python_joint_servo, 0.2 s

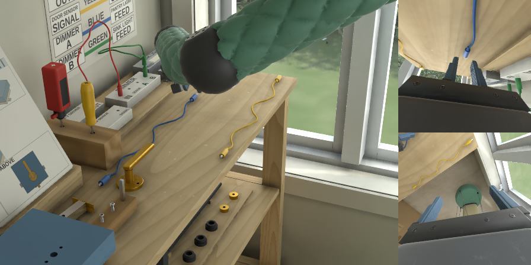R joints 127 19 -143 120 109 -42 76, 637 -68 341, 0 0 -100, 0 -100 0, 110. L joints 53 37 -76 79 86 -46 -42, 867 140 43, 19 -55 -82, 94 33 0, 30. Torso joints 881. Camera -252 1356 795, 59 -65 -48, -75 -66 -2
right.servo_j([2.212, 0.325, -2.502, 2.095, 1.902, -0.733, 1.329])
right.gripper.move(0.110)
left.servo_j([0.918, 0.651, -1.319, 1.372, 1.499, -0.802, -0.729])
left.gripper.move(0.030)
torso.move(0.881)

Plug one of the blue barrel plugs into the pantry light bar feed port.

left.servo_j([0.905, 0.639, -1.316, 1.344, 1.507, -0.799, -0.760])
